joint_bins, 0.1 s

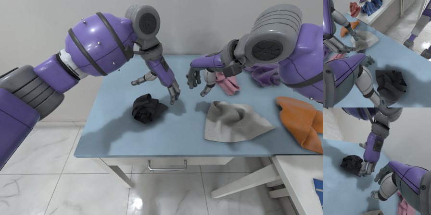R joints 97 53 -62 123 65 -73 30, 488 -115 963, 0 -1 -100, 81 58 -1, 28, tips 15 25 124, 21 69 125, 4 69 125, -13 69 121. L joints 100 19 -64 84 80 -97 -42, 510 28 917, 7 38 -92, 21 90 38, 96, tips 15 29 113, 21 -119 116, 4 -121 117, -12 -120 113. Torso joints 391. Base. Head 0 52. Camera 174 0 1264, 62 0 -78, 0 -100 0

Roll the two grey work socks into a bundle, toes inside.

128 128 128 128 128 128 128 74 128 128 128 128 128 128 128 128 128 128 128 128 125 131 132 126 135 128 114 255 128 127 129 128 128 128 128 128 128 128 128 128 128 128 128 128 128 128
